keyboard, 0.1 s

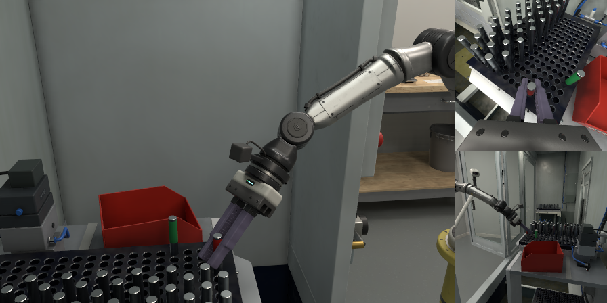R -26 396 551, -57 70 -43, -60 1 80, 14. Camera 1431, 0 37 93, 100 0 0

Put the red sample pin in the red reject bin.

> x14
